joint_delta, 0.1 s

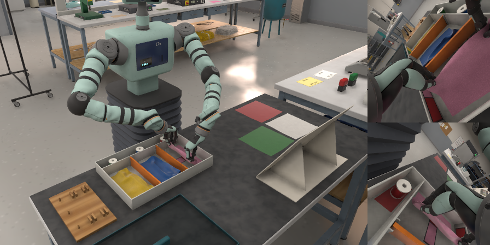R joints 50 58 -77 112 96 -39 -27, 344 -101 57, 0 8 -100, 1 100 8, 0, tips 13 30 105, 16 41 105, 4 41 105. L joints 68 3 -62 43 102 -66 -32, 499 -107 57, 0 8 -100, 1 100 8, 0, tips 14 -37 104, 21 -45 106, 3 -44 104. Torso joints 316. Base. Camera 1305 -835 856, -66 56 -50, 65 76 0

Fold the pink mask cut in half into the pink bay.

R486509506492526508458500t502522491i500487494m500493496 L508473503457501501484500t501483492i495516493m500502499 B500500500
